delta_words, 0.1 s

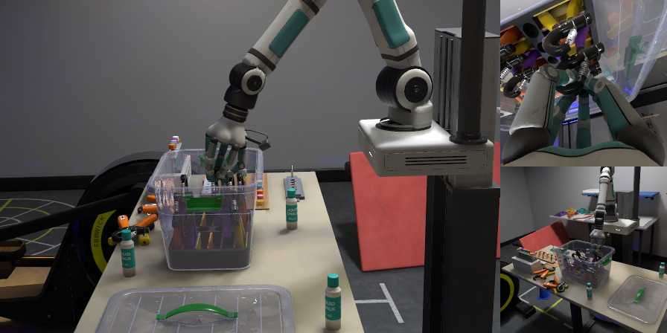R -105 491 1762, -36 93 -4, -89 -35 -28, 14, tips 0 -26 146, 6 -4 146, 8 8 149, -4 7 151, -7 -5 149. Base. Camera 718, -1 26 97, 100 3 0

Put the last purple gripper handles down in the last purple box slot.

R right 1 down 15 tipaway 0 close 14t500502499i497503497m493493495r505492494l507505496 B500500500
